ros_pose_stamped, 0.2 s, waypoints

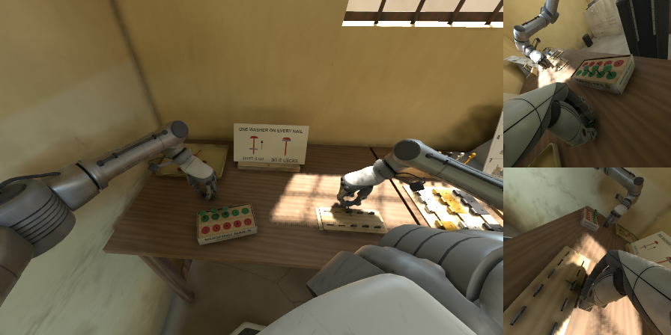R 254 -540 850, -7 6 -100, 65 76 0, 0, tips 19 45 122, 20 56 123, 7 48 69, -11 46 61. L 575 -158 847, 0 0 -100, 80 60 0, 12, tips 16 -34 134, 26 -63 136, 7 -61 136, -11 -43 71. Base. Head -34 43. Camera 122 -51 1386, 60 -41 -68, -57 -82 0
right_pose: {position: {x: 0.2544, y: -0.5401, z: 0.8503}, orientation: {x: -0.346, y: -0.937, z: -0.017, w: 0.042}}
right_gripper: {position: 0.0000}
right_thumb: {thumb_x: 0.0188, thumb_y: 0.0453, thumb_z: 0.1223}
right_index: {index_x: 0.0199, index_y: 0.0565, index_z: 0.1232}
right_middle: {middle_x: 0.0070, middle_y: 0.0483, middle_z: 0.0692}
right_ring: {ring_x: -0.0114, ring_y: 0.0460, ring_z: 0.0614}
left_pose: {position: {x: 0.5754, y: -0.1577, z: 0.8466}, orientation: {x: -0.446, y: -0.895, z: -0.001, w: 0.000}}
left_gripper: {position: 0.0120}
left_thumb: {thumb_x: 0.0158, thumb_y: -0.0339, thumb_z: 0.1344}
left_index: {index_x: 0.0259, index_y: -0.0631, index_z: 0.1358}
left_middle: {middle_x: 0.0068, middle_y: -0.0611, middle_z: 0.1359}
left_ring: {ring_x: -0.0106, ring_y: -0.0432, ring_z: 0.0709}
base: {forward: 0.0000, left: 0.0000, turn_left: 0.000}
head: {pan: -0.601, tilt: 0.750}

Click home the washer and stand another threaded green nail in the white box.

right_pose: {position: {x: 0.2548, y: -0.5395, z: 0.8592}, orientation: {x: -0.346, y: -0.937, z: -0.020, w: 0.051}}
right_thumb: {thumb_x: 0.0187, thumb_y: 0.0510, thumb_z: 0.1197}
right_index: {index_x: 0.0202, index_y: 0.0542, index_z: 0.1223}
right_middle: {middle_x: 0.0070, middle_y: 0.0484, middle_z: 0.0691}
right_ring: {ring_x: -0.0110, ring_y: 0.0456, ring_z: 0.0619}
left_pose: {position: {x: 0.5755, y: -0.1576, z: 0.8466}, orientation: {x: -0.446, y: -0.895, z: -0.001, w: 0.000}}
left_gripper: {position: 0.0000}
left_thumb: {thumb_x: 0.0168, thumb_y: -0.0389, thumb_z: 0.1344}
left_index: {index_x: 0.0259, index_y: -0.0571, index_z: 0.1358}
left_middle: {middle_x: 0.0068, middle_y: -0.0551, middle_z: 0.1359}
left_ring: {ring_x: -0.0112, ring_y: -0.0431, ring_z: 0.0703}
